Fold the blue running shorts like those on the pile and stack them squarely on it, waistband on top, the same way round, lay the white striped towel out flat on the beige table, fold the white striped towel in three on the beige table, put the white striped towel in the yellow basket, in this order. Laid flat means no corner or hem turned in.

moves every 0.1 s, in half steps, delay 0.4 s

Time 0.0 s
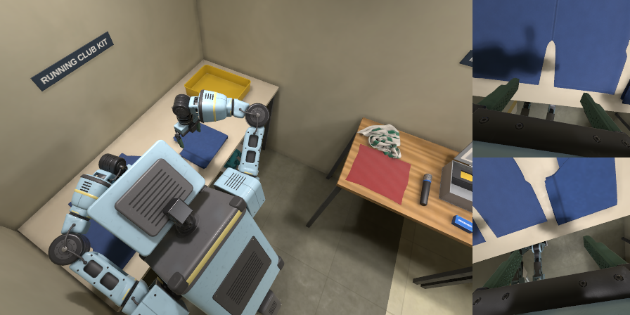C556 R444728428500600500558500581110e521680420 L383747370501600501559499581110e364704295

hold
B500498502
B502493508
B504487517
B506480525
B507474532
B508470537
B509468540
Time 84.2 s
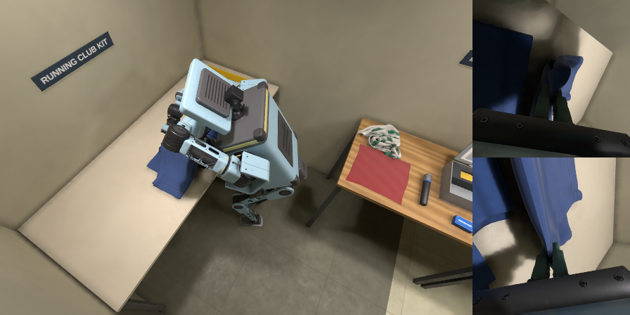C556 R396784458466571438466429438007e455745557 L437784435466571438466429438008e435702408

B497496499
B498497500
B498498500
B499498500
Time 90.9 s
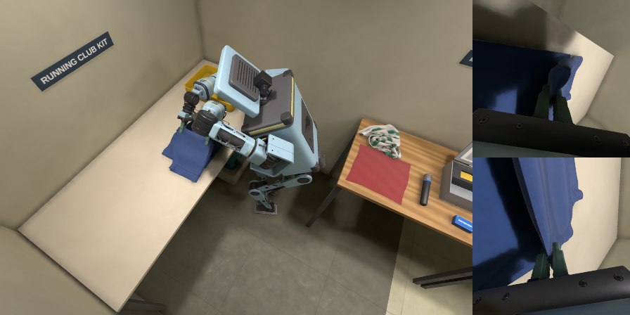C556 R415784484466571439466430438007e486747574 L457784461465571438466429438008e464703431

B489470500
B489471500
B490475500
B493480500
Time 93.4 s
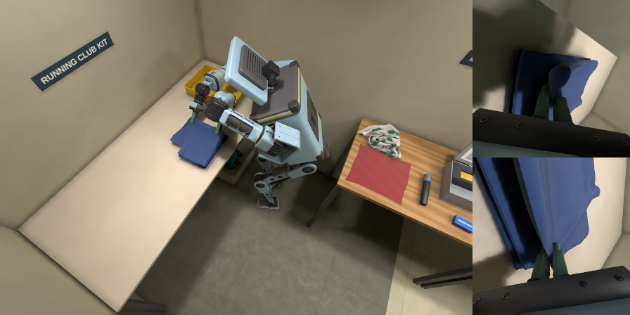C556 R429788509466571439466430438007e501749598 L471788486465570438466429438008e476707456

R500502500
L500500500
hold
R504504505501502502500 L501506504502502499500
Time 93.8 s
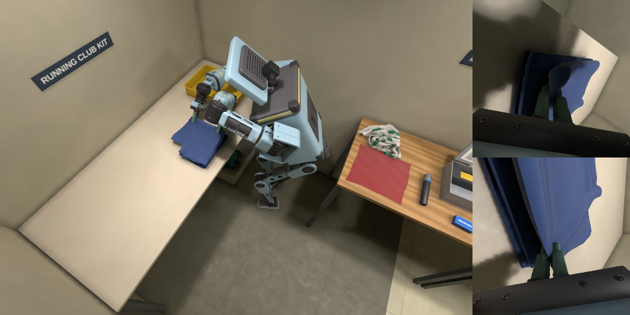C556 R430789510466571438465430438007e502750600 L472789487466570438466429438008e474712456

R506508509499502503519 L502508506502502499518
R506504510 L504504509
R504496511500500500510 L506496510500500500510e499510503
R508490514502500499500 L510490513e497516503
R511486517 L511488517502500499500e497514503
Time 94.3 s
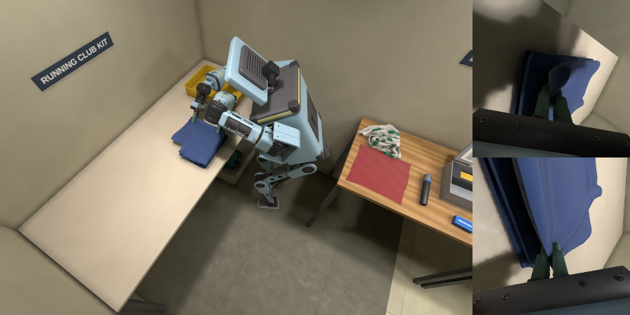C556 R430790511465571439465429438007e503750600 L472790488465571439465430438008e474712456

R510482520502500499500 L510484520e502502506
R513486521 L513484521502500499500e500510506
R512482519502500499500 L513480521502500499500e497518503
R509476518502500499503 L509478518502500499503e499510503
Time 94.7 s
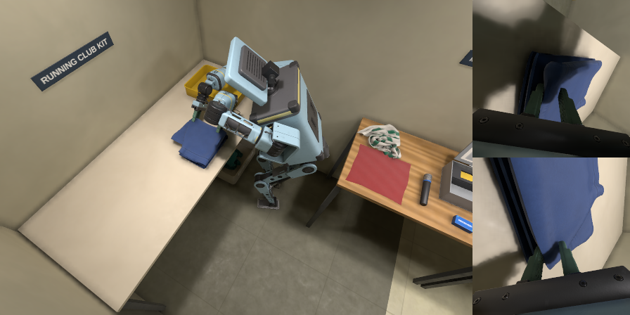C556 R432790513465571439465429438028e505750603 L473789490465571439465430438027e474714457

R510482515503500497500 L508482514e501504502
R507476512 L507478512502500499500
R506478509506500498500 L506478509506500498500
R503478507509500494503e495470498 L503478507509500494504
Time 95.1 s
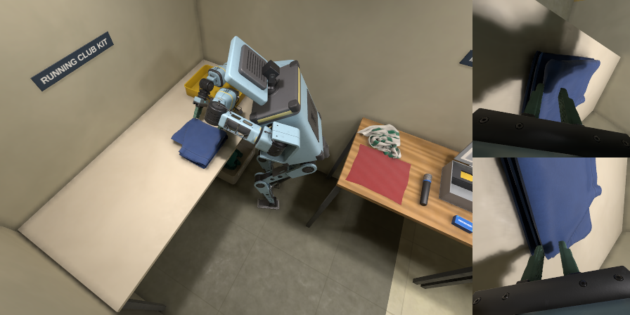C556 R434785518465572440465430438028e507747606 L476785494466572440465431437027e474716458

R502480506510500494500e491470495 L502480506510500494500e499474487
R502478506510500494500 L505478507510500494500e504468488
R505478507510500494500 L504478505510500494500e503470486
R505474507510500494504 L504476505510500494504e502472484
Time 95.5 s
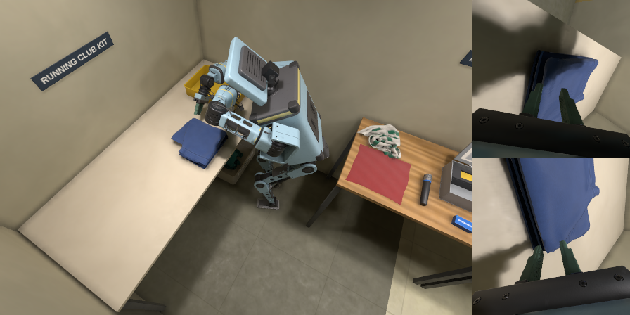C556 R436780521467574442463433435034e508743608 L477780497467575443463434435034e474715458

R502474506510500494500 L502474506510500494500e505468485
R501476504510500494500 L502474506509500494500e505472485
R501476504509500496500 L501476504509500496500e505474485
R501480504507500497500 L503480501509500496500e505474485
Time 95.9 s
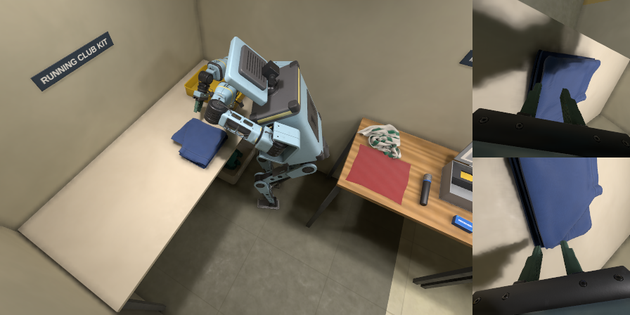C556 R437775522470580448460440430038e506737606 L478775498471581449460441430038e474708455

R501482502506500498500 L501482502507500495500e506474489
R502488499505500496503 L501488502503500497503e507482495
R500494500 L500494500502500499500e506488498
L500498500
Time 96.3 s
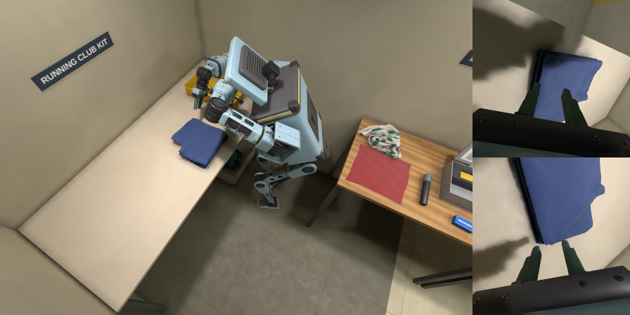C556 R438770523473585454458447426038e504733604 L479770499474585455458448426038e476702451

hold
hold
hold
hold
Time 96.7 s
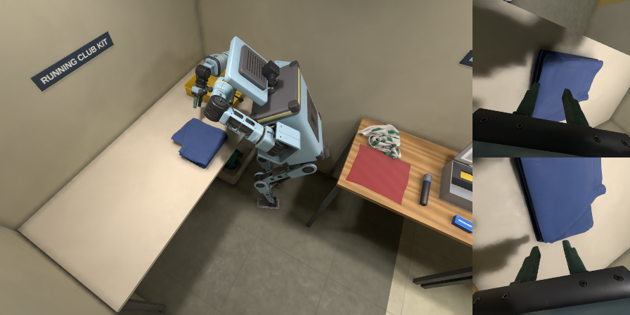C556 R438768523475587457457450425041e503731603 L479768500475587457457450425041e477699450

B500501500
B501504499
B503509497
B505514496
B506518495
B508522494
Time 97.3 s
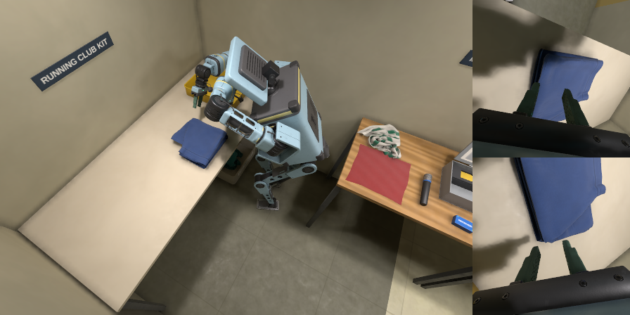C556 R438768523475586456457450425041e503731603 L479768499475587457457450425041e476699450

B509526493
B509529492
B510532492
B511534491
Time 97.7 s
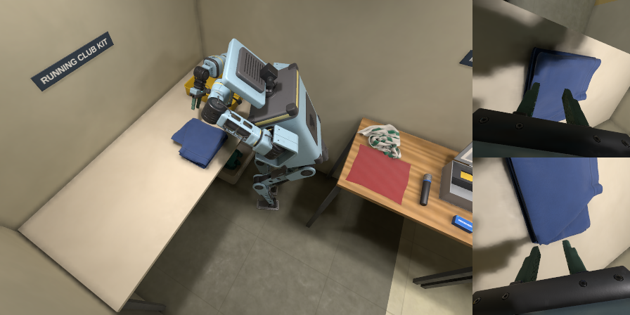C556 R434768518474586457456450426041e501731597 L475768494474587457456450425041e472699444

B512535490
R500500500 B513536490
B513537490
B513537490
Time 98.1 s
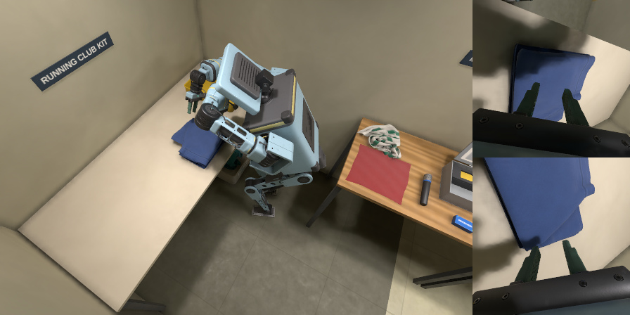C556 R429768508473586458454450427041e497731586 L469768483473587458454450426041e465699434

B512537490
B512536490
B511533490
B511531491
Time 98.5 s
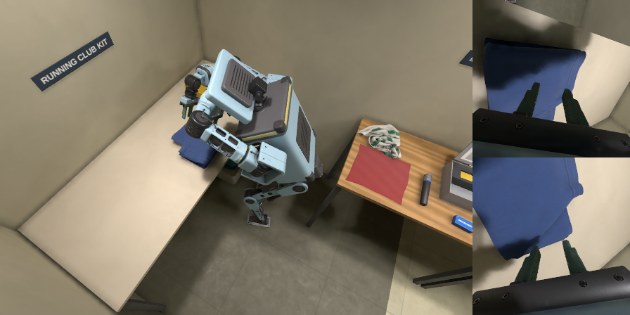C556 R423768499472587458452450428041e494731576 L462768473472587459452450428041e458699426

B510528492
B508525493
B507522494
B506518496
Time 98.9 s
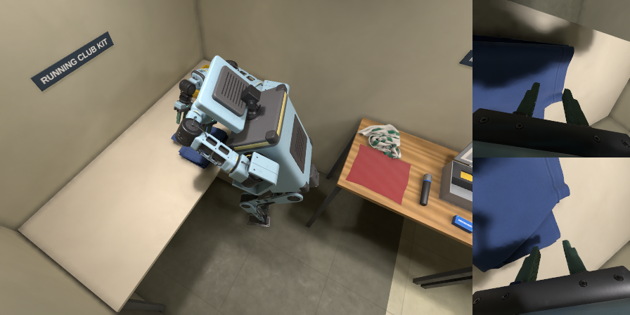C556 R415768488471587459450450430041e488731562 L453768461471587460449450429041e446699412

B504513497
B502508498
hold
B499501496
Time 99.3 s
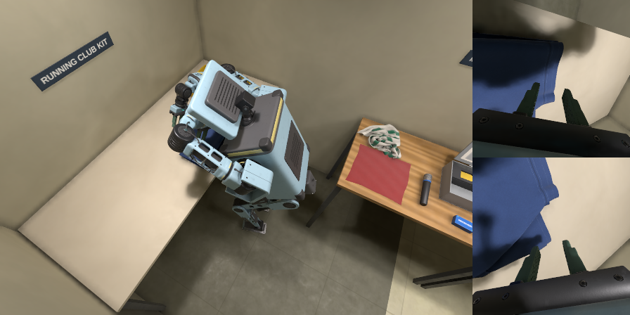C556 R410768482470587460448450430041e485731554 L448768454470587460448450430041e440699405

B497502490
B494505481
B491507472
B489508463
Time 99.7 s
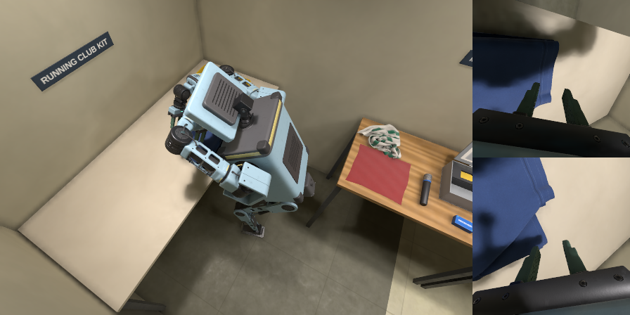C556 R410768481470587460448450431041e484731552 L447768452470587461448450431041e439699404

B486510456
B484512449
B482514443
B480515436
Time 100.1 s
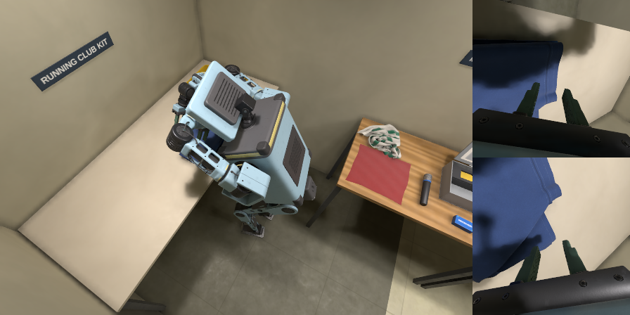C556 R416768487467587462444450434041e493731553 L452768456467587463443450434041e440699407

B479516431
B477518426
B476519423
B476519420
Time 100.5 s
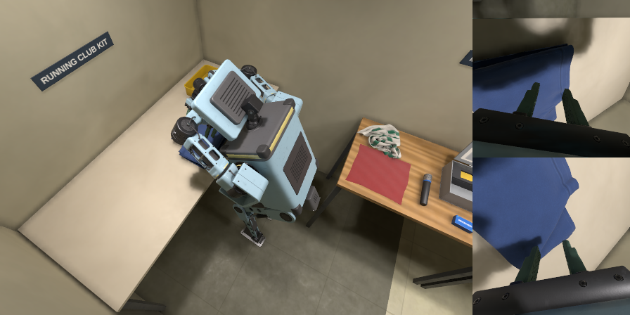C556 R436768501461587469432450446041e526731551 L465768464461587469432450446041e445699419

B475519419
B475520418
B475520419
B476519421
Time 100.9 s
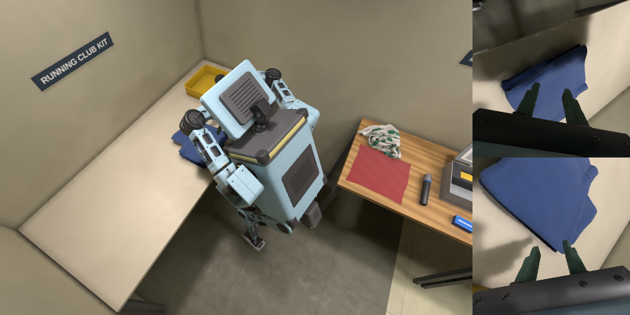C556 R463768512454586479422450463041e563731540 L483768469455587479422450463041e453699431

B476518422
B477518425
B478517430
B480516434
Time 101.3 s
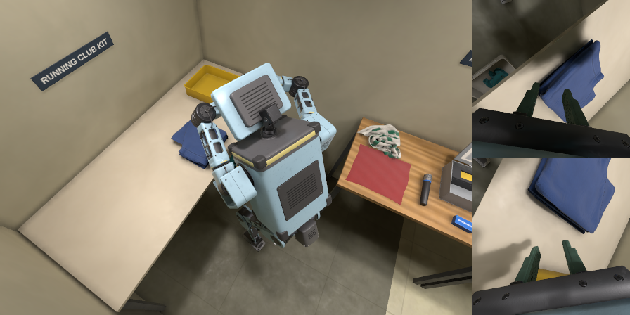C556 R495768517451586491415450484041e598731520 L504768471451587491415450484041e465699440

B482514440
B483512446
B485511453
B488509460
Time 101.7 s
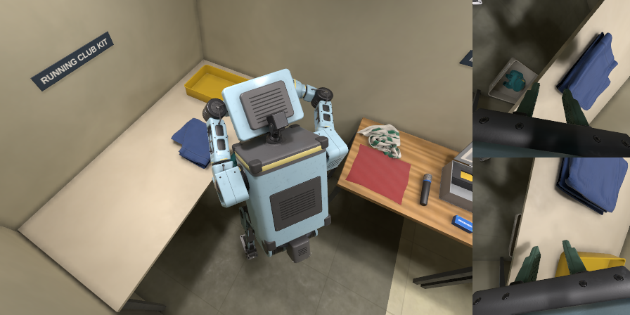C556 R520768515450586500414450500041e619731501 L520768468450587501413450500041e474699445

B490507468
B492505476
B495503485
hold
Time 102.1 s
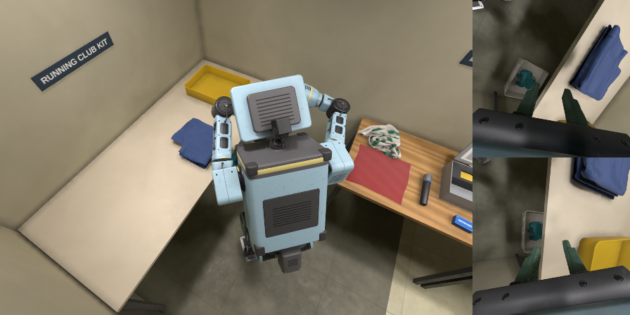C556 R540768511450586508415450514041e636731480 L532768464451587508414450514041e484699449

B499499498
B498496498
B496493496
B494489494
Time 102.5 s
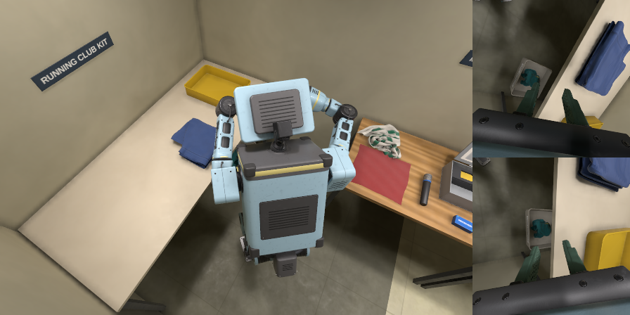C556 R548768508451586511416450519041e643731469 L537768462452587512415450520041e489699450

B492485492
B490482490
B489480488
B487478487
